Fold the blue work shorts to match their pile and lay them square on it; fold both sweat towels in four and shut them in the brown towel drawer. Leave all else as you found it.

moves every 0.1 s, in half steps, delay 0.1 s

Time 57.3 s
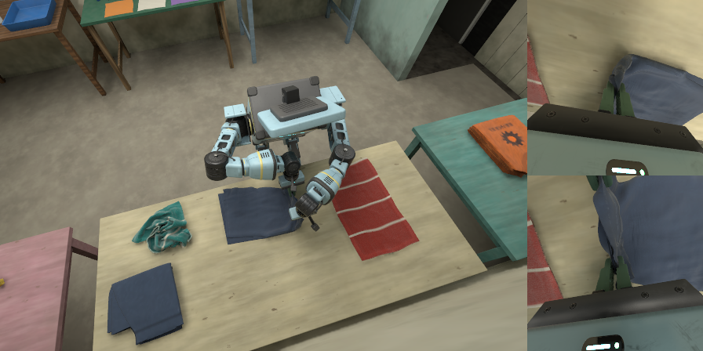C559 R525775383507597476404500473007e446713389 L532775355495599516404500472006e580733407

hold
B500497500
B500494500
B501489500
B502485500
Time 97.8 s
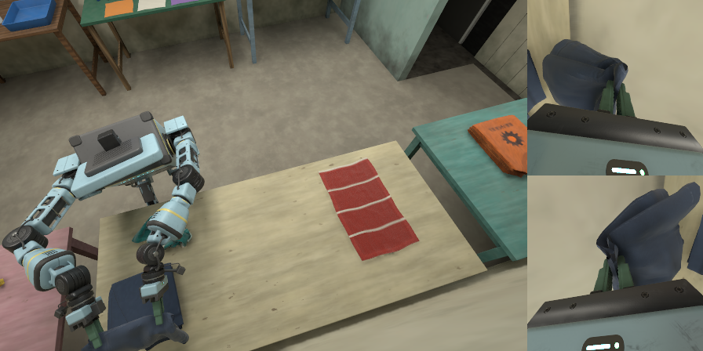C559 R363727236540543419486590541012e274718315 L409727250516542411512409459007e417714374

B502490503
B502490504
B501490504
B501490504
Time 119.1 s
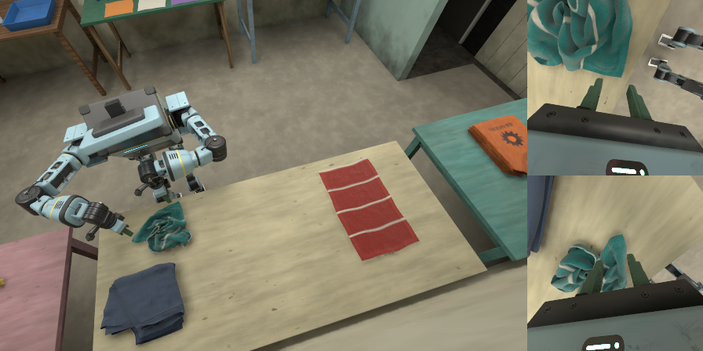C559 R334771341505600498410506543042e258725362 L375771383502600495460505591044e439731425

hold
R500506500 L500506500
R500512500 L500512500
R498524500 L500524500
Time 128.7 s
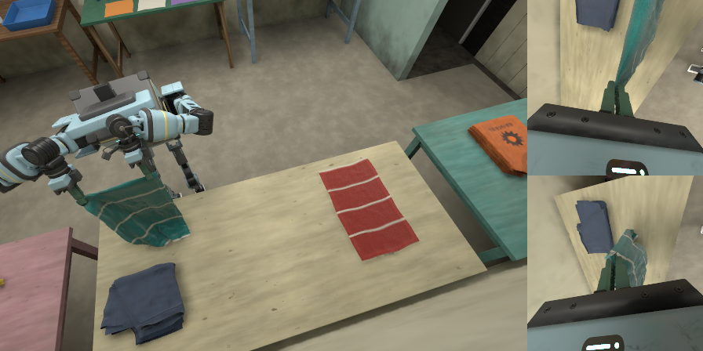C559 R329699347516590460466543584004e255689371 L386699370516590460467543584004e430689430

R498460500498500500500e500466504 L500460502e496468502
R500458500e500464504 L500458500498500498500e494464502
R500456500e500460506 L500454500e494460504
R500454502e499456508 L500454502e494458506
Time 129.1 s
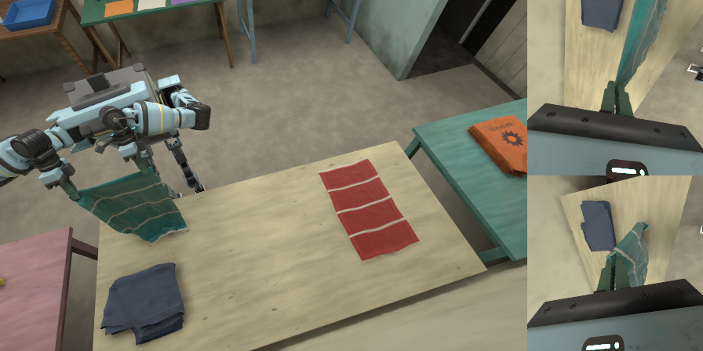C559 R329689347516590460466543583004e255680372 L386689370517590459467544583004e429681431

R498452502498502498500e499454510 L500452502e492458506
R498452500e499456510 L500454502e493458508
R500452500e499454512 L500452502e491458511
R500454500e499452514 L500454500e491458513
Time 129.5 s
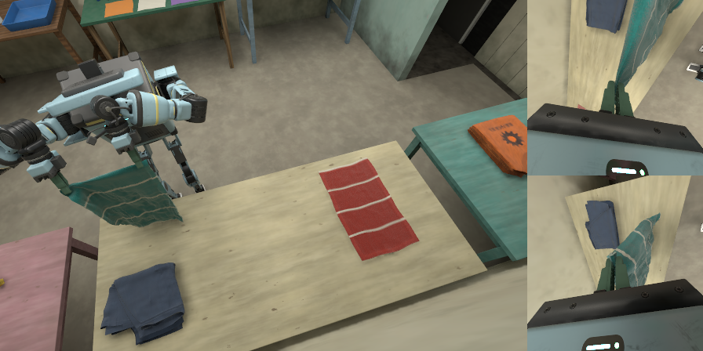C559 R329679348517590459466544583004e255670374 L386679371517590459467544583004e427672432

R500456500e499452516 L500456500e489458513
R500466500e499462516 L500466500e491466513
R500472500500500500500e501472514 L502474500e491474511
R500472498e501470516 L502474498e487474513
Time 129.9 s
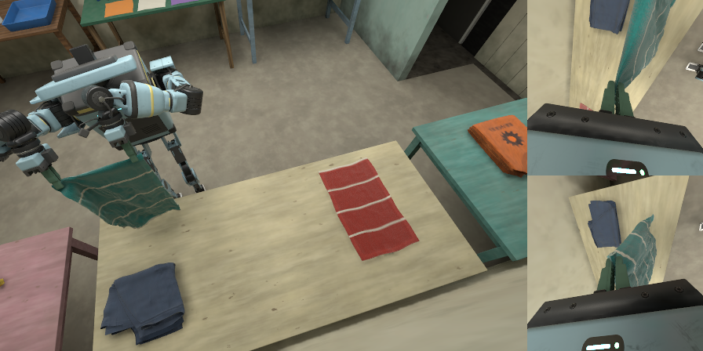C559 R329671348516590459466544583004e255662377 L386671371517590460467544583004e425665435

R502480496502500500500e497468520 L502480496500500500500e485476517
R502498494e501486512 L502496494502500500500e489494509
R502510494 L502508494502500502500e494508498
hold
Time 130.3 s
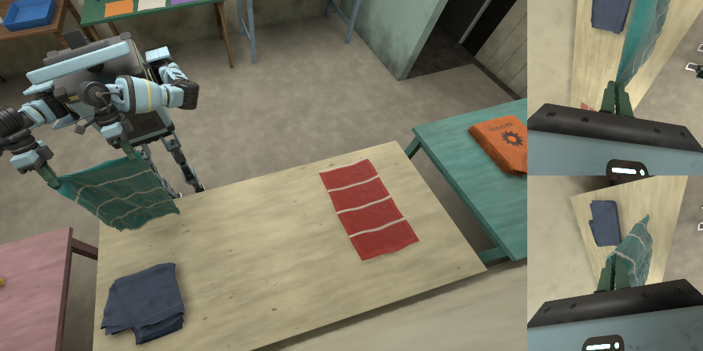C559 R329670347516591461466542584004e256659380 L387670370516591461466542584004e422663437

L502494500
R498488504 L500490504498500498500
R498494504500500500500
hold
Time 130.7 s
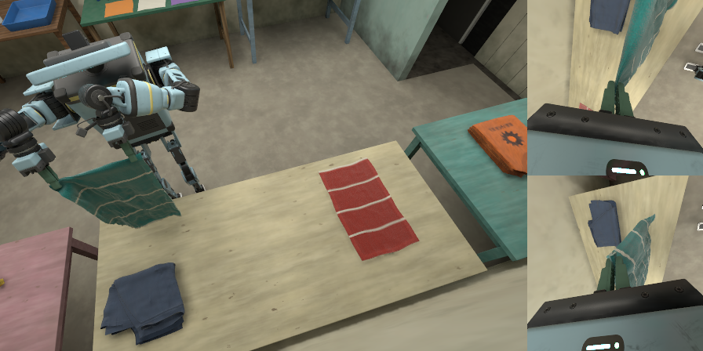C559 R329670347516591461466542584004e256659380 L387670370516591461466542584004e422663436

hold
hold
hold
hold
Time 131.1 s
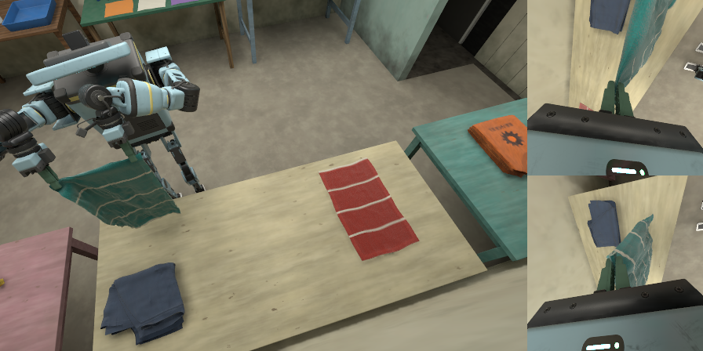C559 R329670346516591461465542584004e256659380 L387670369516591461466542584004e422663436

hold
hold
hold
hold
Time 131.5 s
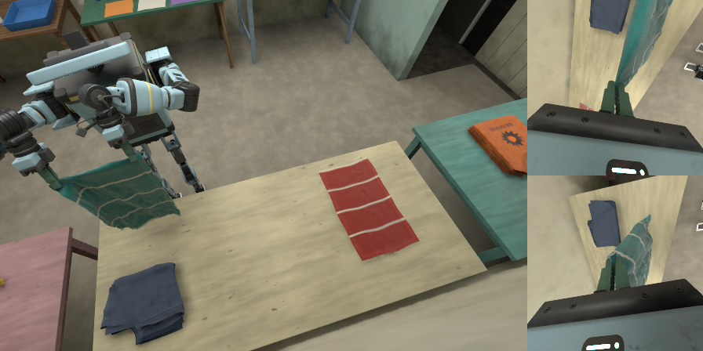C559 R329670346516591461465542584004e256659380 L387670370516591461466542584004e422663436

hold
hold
hold
hold
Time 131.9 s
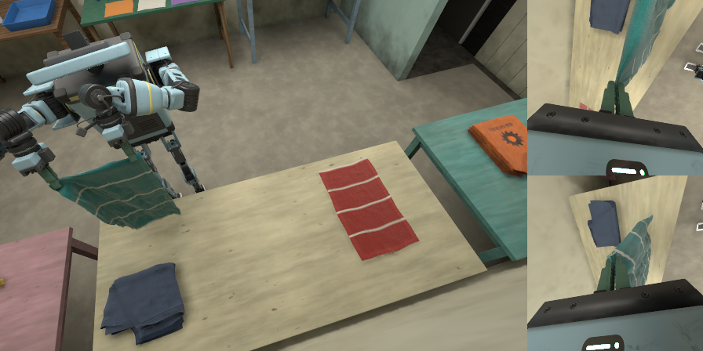C559 R329670346516591461465542584004e256659380 L387669370516591461466542584004e422663436

hold
hold
hold
hold
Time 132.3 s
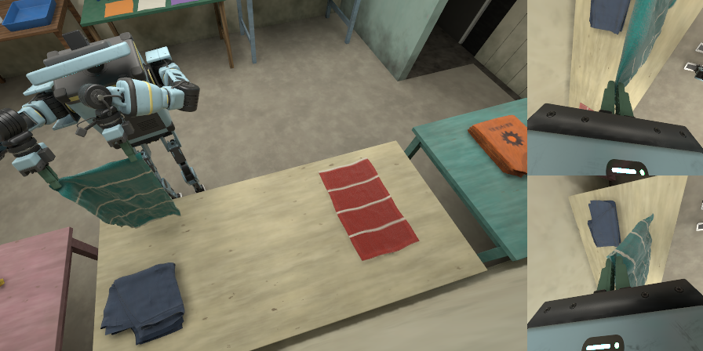C559 R329670346516591461465542584004e256659380 L387669370516591461466542584004e422663436

hold
hold
hold
hold
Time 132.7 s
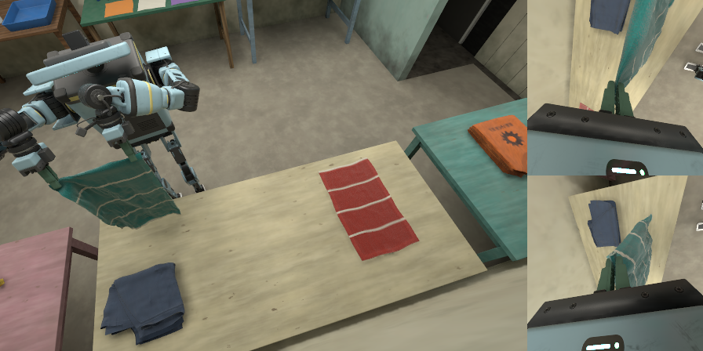C559 R329669346516591461465542584004e256659380 L387669370516591461466542584004e422663436

hold
hold
hold
B500501500
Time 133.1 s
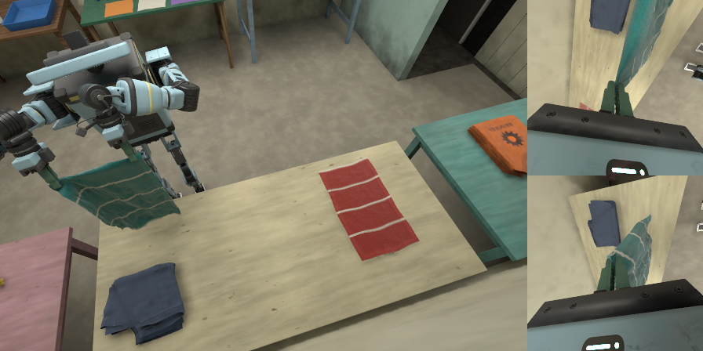C559 R329669346516591461465542584004e256659380 L387669370516591461466542584004e422663436

B500504500
R500498500 B500507499
B500510499
B500513499
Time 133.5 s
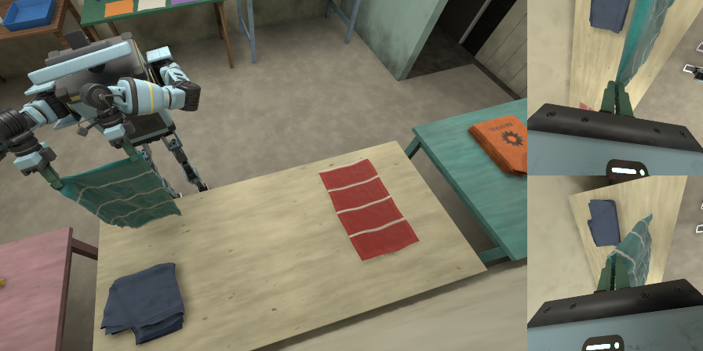C559 R331669347516591461466542584004e257659381 L388669370516591461466542584004e423663437

B500515498
B500517498
B500520498
B500523498
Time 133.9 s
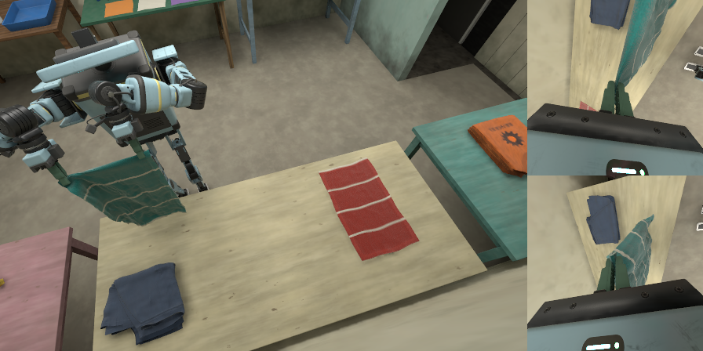C559 R337669350516591461466542584004e264658384 L395669373516591461467542584004e431663440

B500525497
B499527497
B499529497
B500531497
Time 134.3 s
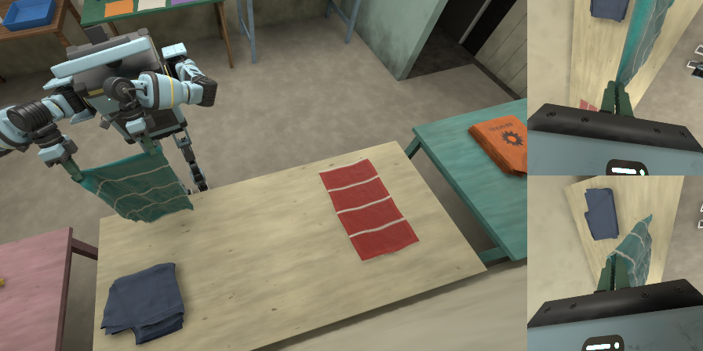C559 R347669355516591461467542584004e274659389 L405669377516591461467542584004e441663443

B500532497
B500534497
B499535496
B499537496
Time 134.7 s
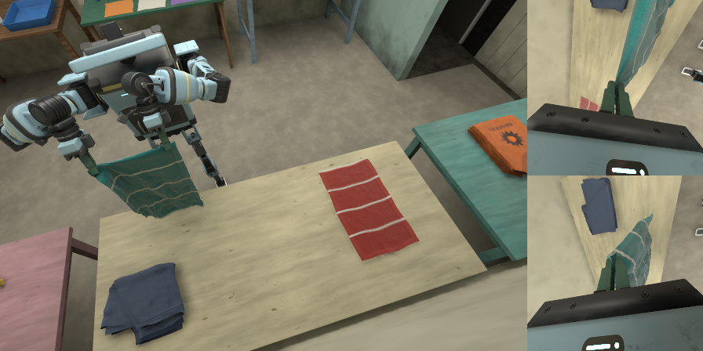C559 R359669360515591461468542585004e287659396 L417669382515591460468542585004e455663448

B500537496
B500538496
B500539496
B499540496
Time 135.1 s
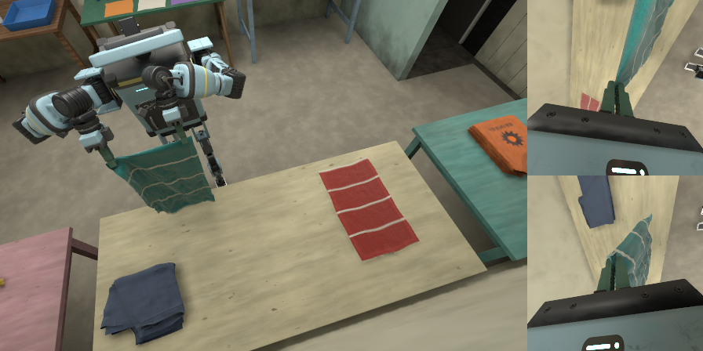C559 R373669366515591460469542585004e301659402 L431669387515591460469542585004e469663452

B499540496
B499540496
B500540496
B500539496
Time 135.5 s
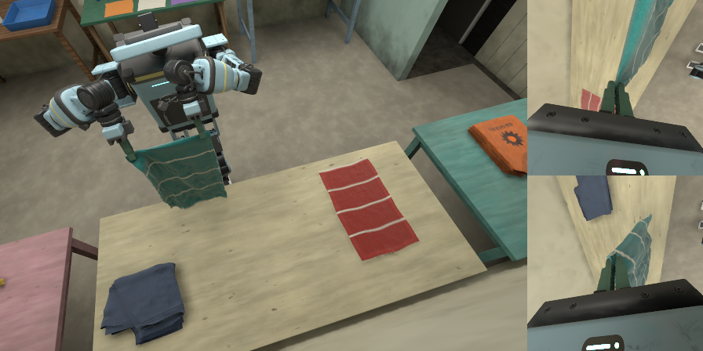C559 R388669373514591460470542585004e316658410 L446669393514590460470543585004e485663458

B500539496
B500538496
B499537496
B499536496
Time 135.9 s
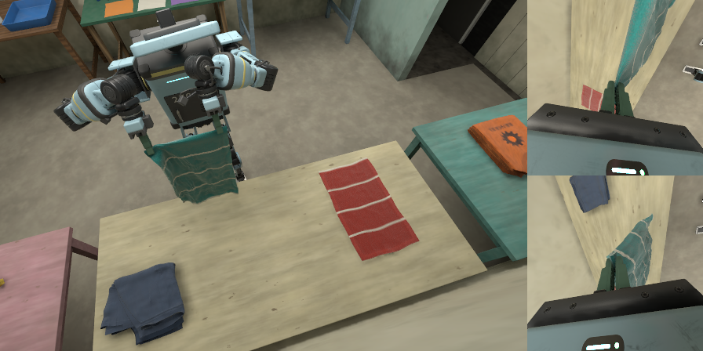C559 R402669378514591460471542586004e330658416 L461669397514590460471543586004e500663462

B500535497
B500534497
B500532497
B499530497
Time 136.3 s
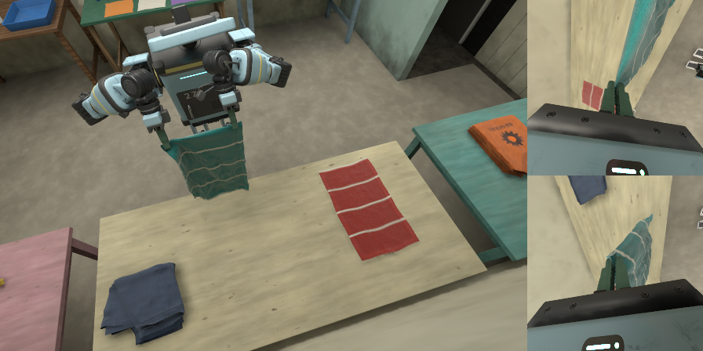C559 R413669382513591460471542586004e340658420 L472669401513590460472543586004e510663465

B499528497
B500526497
B500524497
B500522498
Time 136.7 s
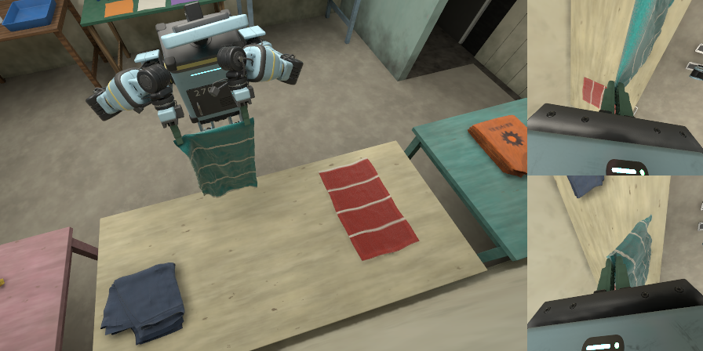C559 R424669387513591460472542586004e353658426 L483669405513590459473543586004e524663469

B500519498
B500517498
B499514499
B499512499
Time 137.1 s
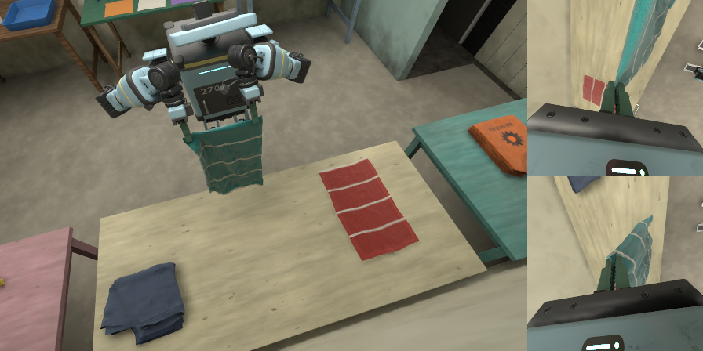C559 R430669389513591460473542586004e359658428 L489669407513590459473543586004e530663470

B500509499
B500506499
B500503500
hold
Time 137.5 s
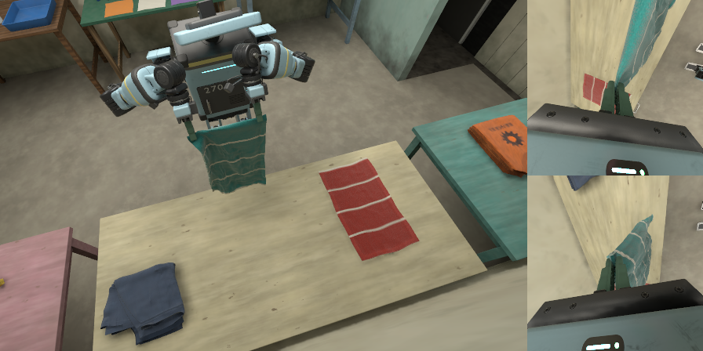C559 R433669390513591459473542586004e362658430 L493669408513590459473543586004e533663471

hold
hold
hold
hold
